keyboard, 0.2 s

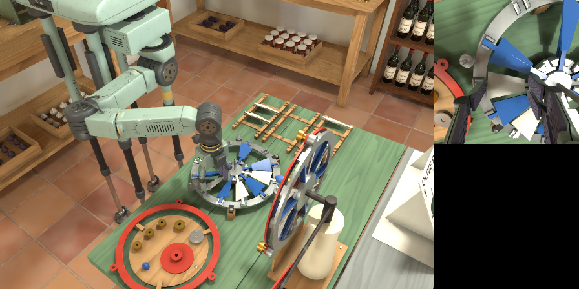R -49 847 730, 0 100 0, 78 0 62, 69. Base. Camera 907, -3 69 72, 100 5 0

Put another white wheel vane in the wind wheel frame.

> r21 w1
